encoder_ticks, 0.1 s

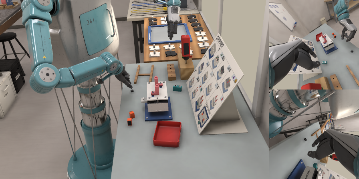R joints 35 38 -77 117 61 -45 -75, 274 -11 889, 39 31 -87, -63 78 0, 11, tips 15 28 124, 15 65 125, 7 43 74. L joints 91 73 -100 122 95 -44 -5, 383 216 1062, -12 -10 -99, -61 79 0, 9, tips 15 -30 124, 15 -64 125, 6 -43 74. Torso joints 412. Base. Camera 999 -1039 1599, -48 71 -51, 85 52 -9
2449,2486,1177,3378,2746,1534,1200,11,15,28,124,15,65,125,7,43,74,3085,2873,911,3440,3125,1553,1997,9,15,-30,124,15,-64,125,6,-43,74,412,0,0,2048

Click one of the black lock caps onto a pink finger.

2423,2427,1136,3335,2714,1574,1135,11,15,29,124,15,65,125,7,43,75,3120,2886,940,3427,3133,1502,1949,9,15,-30,124,15,-64,125,6,-43,74,412,0,0,2048
